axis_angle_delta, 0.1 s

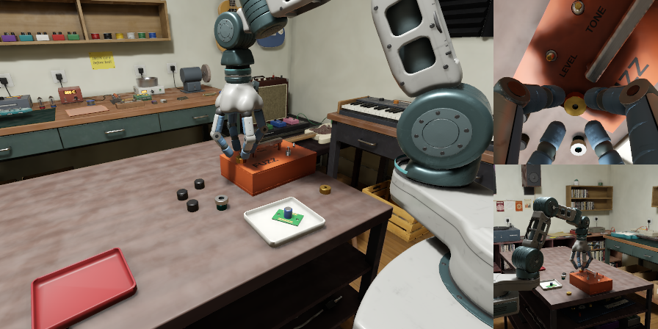R 580 63 978, 0 0 -100, -98 21 0, 37, tips 0 -29 158, 26 0 157, 0 27 158, -29 0 158. Base. Camera 29 404 1222, 77 -50 -41, -55 -83 -3

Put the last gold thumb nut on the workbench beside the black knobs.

position: 0.0 0.0 0.4; rotation: 0.00 0.00 -1.00 18.5; gripper: 3.5; thumb: 0.0 0.2 -0.1; index: 0.0 0.0 0.0; middle: 0.0 0.0 -0.1; ring: 0.2 0.0 -0.1
